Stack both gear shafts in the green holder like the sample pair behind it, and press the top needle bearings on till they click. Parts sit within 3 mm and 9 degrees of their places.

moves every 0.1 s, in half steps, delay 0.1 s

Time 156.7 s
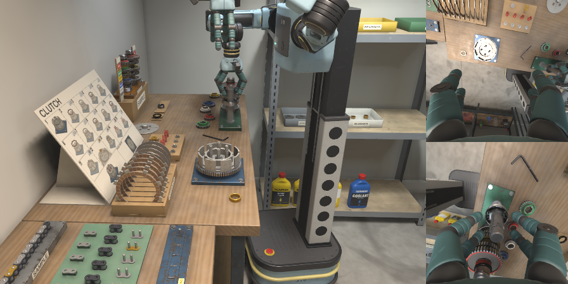C525 R522596593499600499403499476047t519469631i519531631m481531631r481469631e510541669 L510541514500600500491500600112t519566631i519434631m481434631r481566631e575520495

R472428551
R454454582
R438476606
R430488620
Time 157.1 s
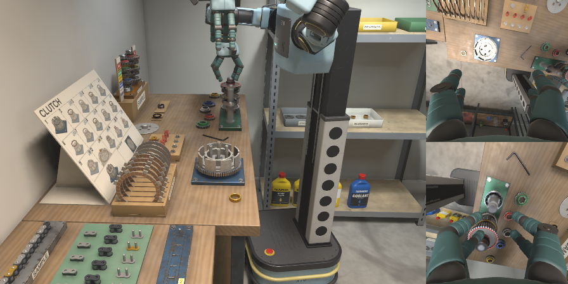C525 R516587602499600499403499476047t519469631i519532631m481531631r481469631e510538679 L510541514500600500491500600112t519566631i519434631m481434631r481566631e575520495

R425498626
R428508623
R431522616503500499500
R439544604e530520588
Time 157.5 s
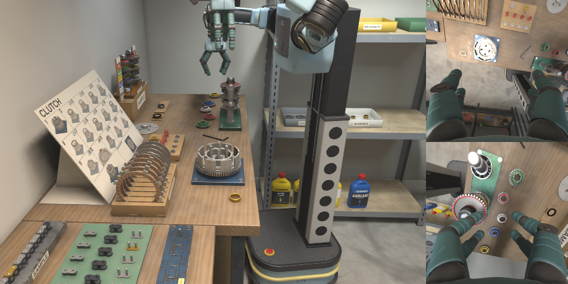C525 R505588621500600499403499476047t519469631i519532631m481531631r481469631e513540697 L510541514500600500491500600112t519566631i519434631m481434631r481566631e575520495

R447572592e528528574
R460598574
R475618550
R488630527
